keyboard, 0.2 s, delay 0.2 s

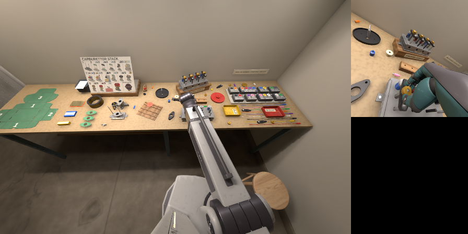R 86 703 592, -3 100 -1, 36 2 93, 16, tips 14 31 122, 24 62 123, 6 62 123, -8 28 65, -17 31 57. Base. Camera 1678, 0 82 58, 100 0 0

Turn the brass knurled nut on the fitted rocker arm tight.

> e22 x15 thumb 1 0 0 ring -1 0 -1
